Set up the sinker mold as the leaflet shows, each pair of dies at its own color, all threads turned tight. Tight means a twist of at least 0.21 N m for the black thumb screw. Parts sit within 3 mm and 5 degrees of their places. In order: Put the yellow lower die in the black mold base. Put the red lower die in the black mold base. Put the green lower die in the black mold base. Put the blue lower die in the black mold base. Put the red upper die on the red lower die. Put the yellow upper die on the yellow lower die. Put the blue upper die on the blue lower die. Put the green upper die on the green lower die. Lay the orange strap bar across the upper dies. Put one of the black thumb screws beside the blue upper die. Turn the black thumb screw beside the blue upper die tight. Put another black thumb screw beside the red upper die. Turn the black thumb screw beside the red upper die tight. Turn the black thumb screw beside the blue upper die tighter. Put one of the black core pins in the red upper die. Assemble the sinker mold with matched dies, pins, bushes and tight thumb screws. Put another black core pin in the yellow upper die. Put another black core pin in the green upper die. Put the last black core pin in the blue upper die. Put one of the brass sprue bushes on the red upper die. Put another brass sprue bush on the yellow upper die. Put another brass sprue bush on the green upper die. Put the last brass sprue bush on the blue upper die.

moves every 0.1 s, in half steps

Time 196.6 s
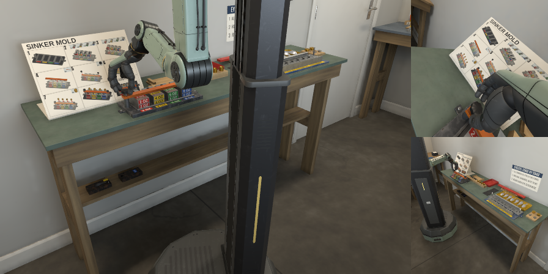C529 R419615556498600501413497549043t519524649i531587650m508586650r487549580e491568470

R476502480500468500500
R466500482500460500500
R460500489500458500500t502505499
R460500498499458503500t501508499
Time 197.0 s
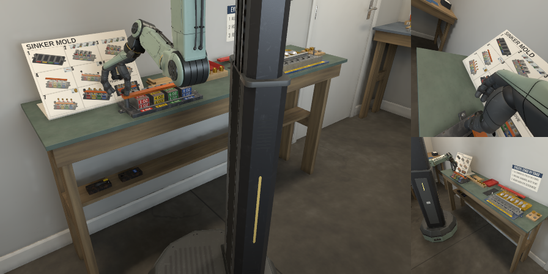C529 R413615552498600501403498523049t522519650i531587650m508586650r487549580e488569476

R465500509499458503500t499510499
R478500519500458500500t496509499
R494500527500458500500t492505499
R511500526498458501500t491500499
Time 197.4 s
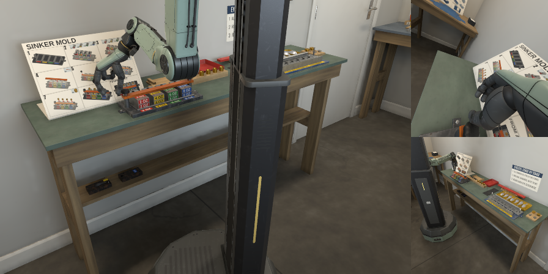C529 R408615554498600500400498492034t524533648i531587650m508586650r487549580e481568487

R524500520498456501500t492496500
R535502509500456500500t495492501
R541502499500458500500t498490502
R541502488497458499500t501489502
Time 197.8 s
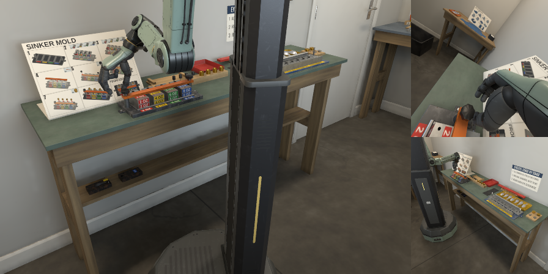C529 R413615557497600500407497463035t514533647i531587650m508586650r487549580e478566496

R537500479497460499500t503491501
R529500487499474498500t505494501
R521500502t504499500
R510500507500498500500t503502500
